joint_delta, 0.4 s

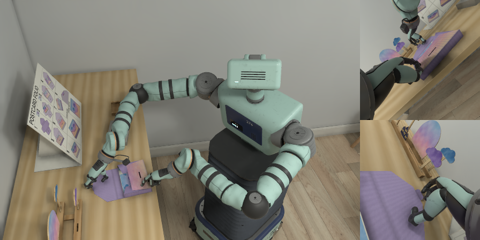R joints 77 62 -59 86 67 -64 68, 700 -265 806, 12 0 -99, 99 0 12, 27, tips 13 11 91, 14 64 89, 5 37 62. L joints 92 31 -74 105 57 -80 93, 536 -97 818, 16 -11 -98, -83 52 -20, 0, tips 27 -65 79, 24 -90 103, 4 -34 54. Torso joints 128. Base. Camera 1044 555 1911, -52 -54 -67, -73 68 3

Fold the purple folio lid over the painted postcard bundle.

R499499499497503503494499t500500500i500498502m500500500 L502495497489511501492500t501499499i500501500m500501500 B500500500
